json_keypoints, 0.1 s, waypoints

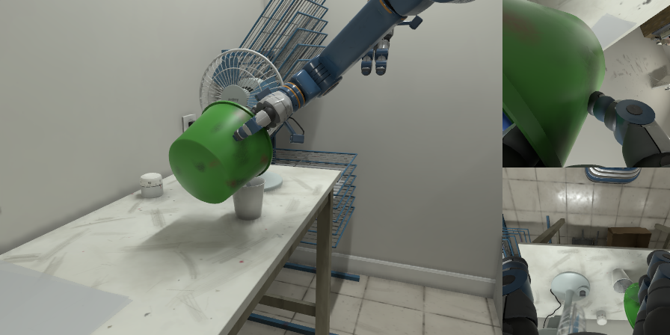R 470 -207 348, 0 0 -100, 0 100 0, 115, tips 0 -72 116, 15 70 117, -15 70 117. L 690 87 228, 55 69 -47, -63 71 30, 0, tips 0 11 114, 16 -8 119, -15 -10 119. Camera 363 773 367, 39 -88 -27, -92 -40 -3
{"right": {"points": [470.1, -206.6, 467.5, 469.9, -273.9, 347.5, 469.9, -139.3, 347.5], "thumb": [0.0, -71.6, 115.8], "index": [15.3, 70.4, 117.4], "middle": [-15.3, 70.4, 117.4]}, "left": {"points": [623.6, 3.9, 284.8, 683.3, 93.8, 231.4, 696.0, 79.6, 225.3], "thumb": [0.0, 10.7, 114.1], "index": [15.6, -7.9, 118.9], "middle": [-14.6, -10.2, 119.5]}}

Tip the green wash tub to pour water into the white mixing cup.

{"right": {"points": [469.7, -206.6, 467.6, 469.7, -274.0, 347.6, 469.7, -139.4, 347.6]}, "left": {"points": [622.5, 0.8, 284.2, 683.0, 91.5, 233.2, 695.7, 77.4, 227.0], "thumb": [2.0, -1.2, 106.2], "index": [14.9, -2.0, 115.5], "middle": [-21.6, 12.8, 101.5]}}
